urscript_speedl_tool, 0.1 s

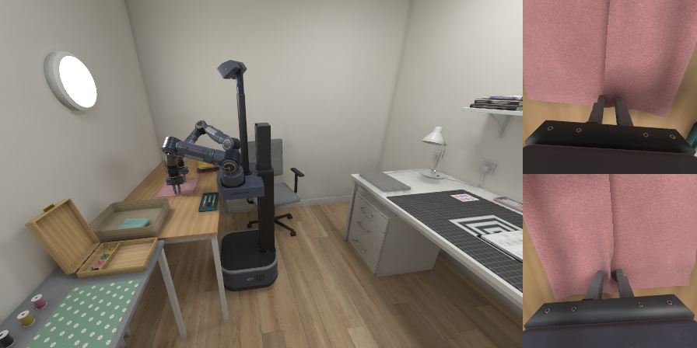R -671 687 1531, 0 100 0, -99 0 -14, 24. L -641 687 1336, 0 100 0, 99 0 14, 19. Base. Camera 1490, -1 39 92, 100 3 0

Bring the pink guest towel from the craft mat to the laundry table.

speedl(in_tool([-0.003, 0.010, -0.045, 0.00, 0.00, 0.00]), a=5) # right
rq_move(197) # right
speedl(in_tool([-0.003, -0.012, -0.047, 0.00, 0.00, 0.00]), a=5) # left
rq_move(197) # left
set_base([0.000, 0.000, 0.00])
